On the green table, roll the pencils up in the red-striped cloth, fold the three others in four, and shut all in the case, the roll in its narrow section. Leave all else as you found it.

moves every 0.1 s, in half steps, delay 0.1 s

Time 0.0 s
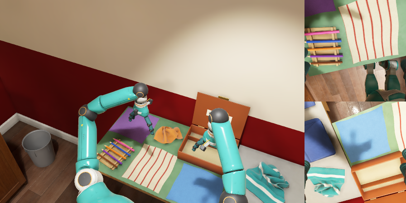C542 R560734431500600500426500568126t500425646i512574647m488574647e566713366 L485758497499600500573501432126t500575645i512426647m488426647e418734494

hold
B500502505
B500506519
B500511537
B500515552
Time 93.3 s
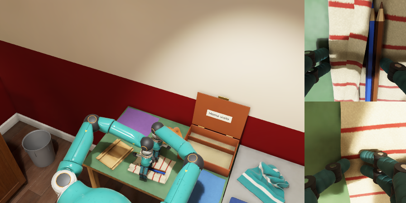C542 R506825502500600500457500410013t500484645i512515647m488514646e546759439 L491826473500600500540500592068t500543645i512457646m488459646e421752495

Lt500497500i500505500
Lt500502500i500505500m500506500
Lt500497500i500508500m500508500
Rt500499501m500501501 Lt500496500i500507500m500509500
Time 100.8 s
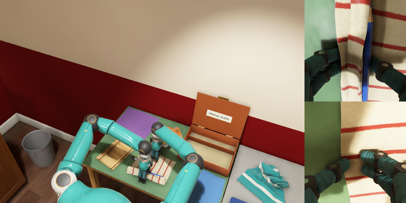C542 R506825502500600501457501410014t500484646i512515646m488515647e546759439 L489827468500600500540500592035t500527645i512474647m488474647e421752495

L500500500t500505500i500495499m500494500
Lt500511500i500489499m500491500
L499498498i500490500
Rm500501500 L499498498t500506500i500494500
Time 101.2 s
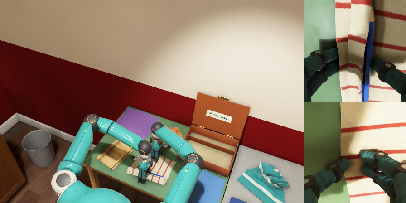C542 R506825502500600500457501410014t500484646i512515646m488515647e546759439 L489827467500600500540500592051t500535645i512466646m488468647e421752495

L499498498t500501500i500499500
L500498500
L500498500m500499500
hold
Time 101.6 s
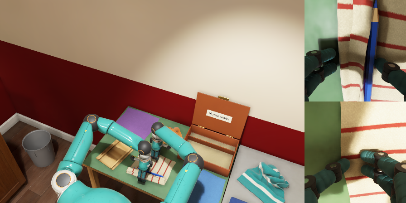C542 R506825502500600501457501410014t500484646i512515646m488515647e546759439 L489827467500600500540500592054t500536645i512465646m488466647e421752495

hold
hold
Rm500499500
R502500500m500499500 L500490500
R502488500m500499500 L500470500
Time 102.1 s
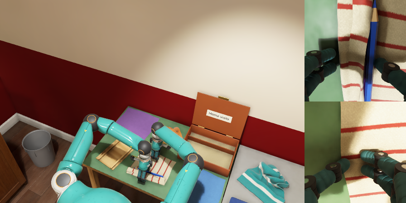C542 R506825502500600501457501410014t500484646i512515646m488515647e546759439 L488827467500600500540500592054t500536645i512465646m488465647e421751495

R502476500t500499500m500501500 L500456500
R500468500t500501499m500501500 L500454500
R500476500 L500464500
R500490500
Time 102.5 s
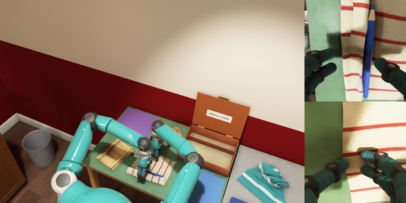C542 R506820502500600500457501410015t500483646i512515646m488515647e546757438 L489818467500600500540500592054t500536645i512465646m488465647e419747494

R500498500 L500496500
hold
hold
hold
R509500496 L493500511t500496500i500504500m500504500
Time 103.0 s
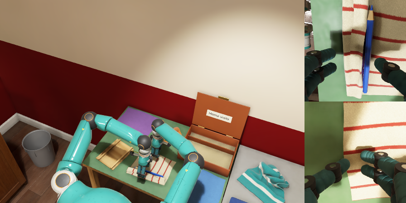C542 R507820501500600500457500410014t500484645i512515646m488515647e546757438 L488816467500600500540500592054t500536645i512465646m488465647e419747494

R523498491t500503499i500498499m500497499 L486500523500502500500t500488500i500512500m500512500
R534498487t500501500i500499500m500499500 L479500536500504500500m500512500e472498506
R541498483t500503499i500497499m500497499 L475498543t500489500i500512500m500512500
R543500481t500506498i500495499m500495499 L474498549500504500500t500489500i500511500m500512500
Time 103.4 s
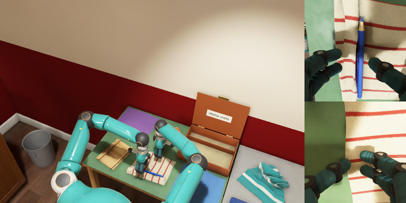C542 R513819499500600500457500410011t500485645i512514646m488514646e552756435 L484816474500600500541500591031t500525645i512476646m488477647e413746496

R539500484t500499500i500501500m500501500e528494476 L479500555t500499500i500501500m500501500
R527498490t500498501i500501501m500501501 L493500556t500494499i500504499m500505499
R515498495 L506500555t500496500i500505500m500504500
R507500497 L514502555t500496500i500504500
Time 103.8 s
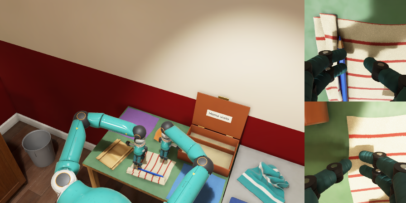C542 R519819496500600500457500410011t500486645i512514646m488514647e556755431 L482816486500600499543501590018t500518645i512482646m488483646e409748497

R504500499 L520504556t500497501i500504501
R504500499 L522504556t500497499i500502499m500503499
L520502554t500491497i500506498m500507497
R502500500 L520502554t500499500i500501500m500501500
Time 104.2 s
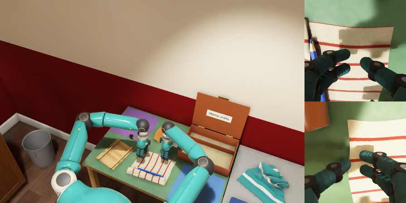C542 R520819496500600500457500410011t500485645i512514647m488514647e556755431 L487817498500600499543501590009t500513644i512486646m488487646e412751497

R502502500 L521506552t500502501m500499501
R502506500 L517516543
R502508500 L513524534
R502510500 L508526520m500499500
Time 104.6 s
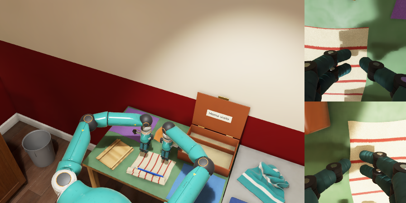C542 R521820496500600500457500410011t500485645i512514647m488514647e557756431 L491820508500600499543501590011t500515645i512486646m488487647e417754497

R500508500 L503522507
R500506500 L501512502
hold
L500500500
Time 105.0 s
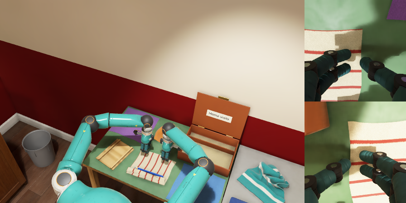C542 R521821496500600500457500410011t500485645i512514647m488514647e557757431 L491823509500600500543500590011t500515645i512486646m488486647e417756497

hold
hold
hold
L500498500
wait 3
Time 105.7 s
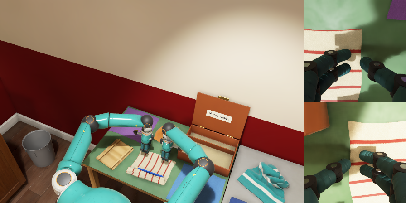C542 R521821496500600500457500410011t500485645i512514647m488514647e557757431 L491823509500600500543500590011t500515645i512486646m488486647e417756497

R500504500 L500504500
R498508500498500501500 L498510500498500501500
R499514498495500503500 L499516498495500503500
R499518498493500503500 L499520498493500503500
R499516498 L500516498
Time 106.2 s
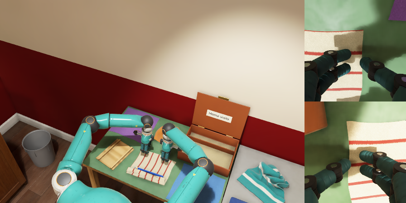C542 R521823496499600498457498410011t500485645i512514647m488514647e556759432 L491825509499600497543503590011t500515645i512486646m488486647e418758497

R499510498498500501500 L500510498498500501500
hold
L500502500
hold
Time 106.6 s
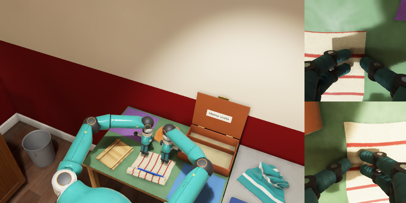C542 R520825496498600496457496410011t500485645i512514647m488514647e556760432 L491827508498600496543505590011t500515645i512486646m488486647e419759497

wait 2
R500502500 L500504498
L500506498
R498504500 L500508500
L500508500
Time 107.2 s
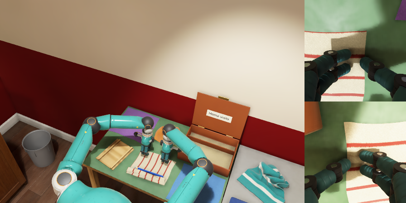C542 R520825496498600496457496410011t500485645i512514647m488514647e556760432 L491828508498600496543505590011t500515645i512486646m488486647e419759497

L498510500
R500504500 Lt500501501
Rt500499501
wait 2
Rt500504501i500495500m500494500 Lt500497501i500505500m500505500
R499506498 L497508497
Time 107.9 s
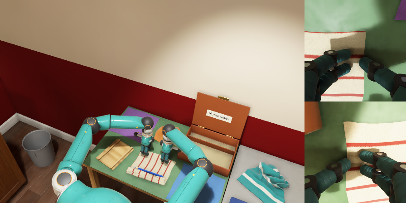C542 R520825496498600496457496410010t500486646i512513647m488513647e556760432 L491828508498600496543504590010t500514645i512487647m488487647e419759497

R497506495t500505500i500495500 L497508495t500496501m500505500
R497506493t500506500i500495500m500494500 L496510493t500495500i500505500m500505500
R497504493t500506500i500495500m500494500 L496510491t500494500i500505500m500505500
R497504493t500506500i500494500m500494500 L496510493t500494500i500505500m500505500
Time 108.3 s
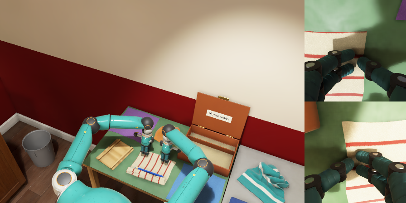C542 R520825495498600497457496410000t500492646i512507647m488506647e557759432 L491827507498600497543504590000t500510646i512493647m488493647e418759497

Rt500506500i500494500m500494500 L496508493t500495500i500505500m500505500
Ri500497499m500498499 Lt500495500i500505500m500505500
Rt500508496i500494497m500493497 Lt500495500i500505500m500505500
R500506498t500515492i500489494m500487494 L497510497t500496498i500503498m500504498
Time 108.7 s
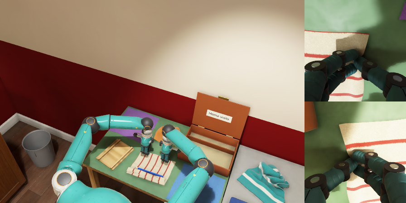C542 R520825494498600497457496410000t500495647i512504647m488503647e557759432 L490827507498600496543504590000t500506646i512497647m488497648e418759497

Rt500519489i500485493m500484492 Lt500488495i500509496m500509496
L496510499t500482491i500514493m500514493
Rt500516491 L498508500t500481490i500515493m500514493
Lt500484491i500513494
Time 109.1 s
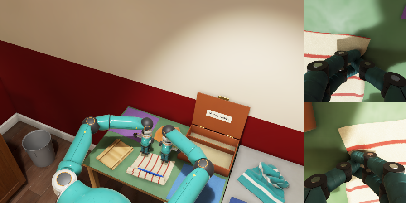C542 R519825494498600496457496410000t500498645i512502646m488500646e557760431 L490828506498600496543505590000t500501645i512499646m488500646e418759498

hold
hold
hold
R500498500 L498502501
R500494498 L496498499
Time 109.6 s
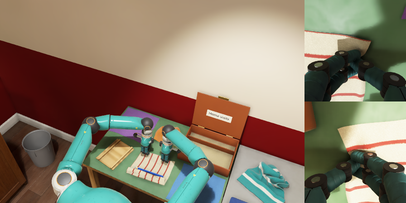C542 R519825494498600496457496410000t500498645i512502646m488500646e557759431 L490828506498600496543505590000t500501644i512500646m488500646e418759497

R500488498 L496490499
R499484498 L499484498
R499486498 L499484498
R499492498 L498490500i500511494
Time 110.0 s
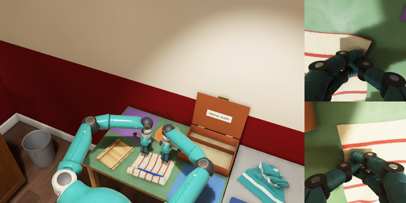C542 R519823494498600496457496410000t500498645i512502646m488499646e557758431 L490825506498600496543505590000t500501644i512501646m488501646e417757497

R500496500t500497501i500502500m500503501 L500496500
Rm500505501
Lt500505502i500495501m500495501
hold
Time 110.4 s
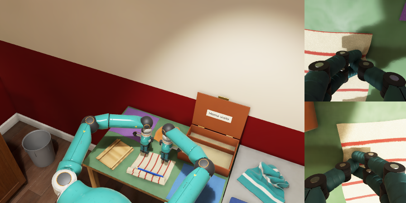C542 R519822493498600496457496410000t500496645i512504647m488502646e557758431 L490824506498600496543505590000t500501644i512501646m488501646e417757497

Rt500500499i500499500m500501500 Lt500504501
Rt500499500m500502500
hold
Rt500499500m500502500
Ri500499499
hold
Ri500498499 Lt500504501i500497501
Rt500500499m500501500 Lm500497501
hold
Lt500503500i500497500m500497500
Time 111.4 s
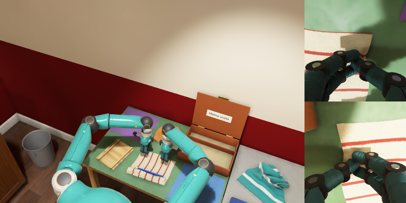C542 R519822493498600496457496410000t500496644i512503646m488502645e557758431 L490824506498600496543505590000t500502643i512498645m488498645e417757497

Rm500502501
hold
Rt500499500
R499500498t500495500i500503500m500506501 L500500498t500507502i500493502m500493502
Rt500488502i500510501m500514502 L499500496502500499500t500515502i500485502m500486502
R499500498504500499500t500483502i500515501m500518502 L497500493t500520502i500481502m500481502
R497502495505500497500t500487501i500513501m500514501 L497502495505500497500t500515501
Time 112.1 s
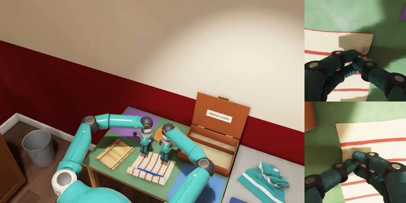C542 R519822493498600496457496410003t500489645i512508646m488510647e558758430 L489824505498600497543504590004t500511644i512490647m488490647e416757498

R497506495 L497504495m500492500
R499508498t500498500i500504500m500503500 L497506497t500502500i500498500
R500508498m500500499 L499508498m500500499
R500508498502498500500t500501500 L500508500t500499501m500501500
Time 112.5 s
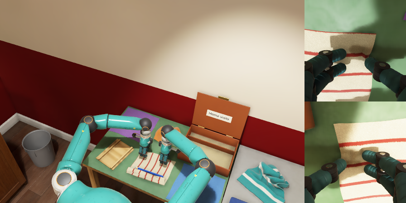C542 R519823492500600498457498410023t500479645i512518647m488520647e558758430 L489825504499600498543502590025t500522645i512479647m488479647e415757498

R500508500m500499500 L500508500i500501500
R500508500500500500500 L500508500t500499501
R500506500t500501500m500499500 Lt500499500m500501500
L500502500t500499500i500501500
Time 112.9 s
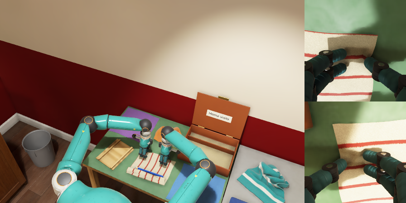C542 R519825492500600499457499410023t500479645i512519647m488519647e558759430 L489827504499600498543502590024t500521646i512480647m488480647e415758498

Lt500499500m500501500
Lt500499500
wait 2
R500502500 L500502500
L500506500
R500504500 L500508500
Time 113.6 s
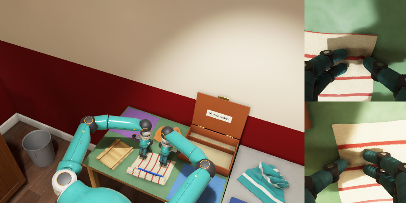C542 R519825492500600499457499410021t500480645i512519647m488519647e558759430 L489827504499600498543502590021t500520645i512481647m488481647e415758498

L500510500i500501500
hold
R500504500
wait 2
R500504500t500504500i500495500m500495500 Lt500495500i500505500m500505500
R499504498 L499508498
R499504496t500504500i500495500m500495500 L497508495i500505500m500505500
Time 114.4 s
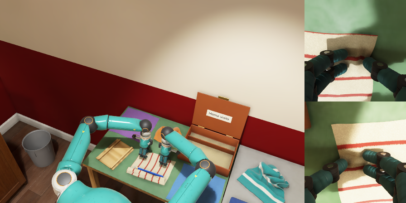C542 R518825492500600499457499410018t500482645i512517647m488517647e558759430 L489828504500600499543501590017t500518645i512483647m488483647e415758498

R499504496t500504500i500495500m500495500 L497508495t500496500i500505500m500505500
R499504496t500504500i500495500m500495500 L497508495t500496500i500505500m500505500
R497504493i500495500m500495500 L497508495t500496500m500505500
Rt500504501i500495500m500495500 L495508495t500496500i500504500m500505500
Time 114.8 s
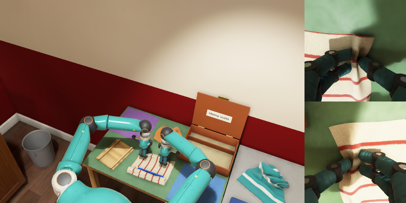C542 R518825491500600499457499410007t500487645i512511647m488511647e559759430 L489828503500600499543501590006t500512645i512489646m488489646e415758498

R499504496t500504501i500495500m500495500 L497508495t500496500i500504500m500505500
R499504496i500495500m500495500 L497508495i500504500m500505500
Rt500505500i500495500m500495500 Lt500497500i500504500m500504500
Rt500505500i500495500m500495500 L498510500t500497501i500504501m500504501
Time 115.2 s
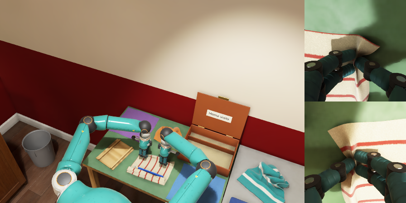C542 R517825490500600499457499410000t500491645i512505647m488506647e559759429 L488828502500600499543501590000t500508645i512494646m488495646e414758498

Rt500505500i500495500m500495500 L498510500m500505500
R500506498t500504498i500496498m500496498 L498510500t500501500i500505500
Rt500512494i500490495m500490495 Lt500495498i500504498m500504498
Rt500518491i500485493m500485493 Lt500488495i500509496m500509496
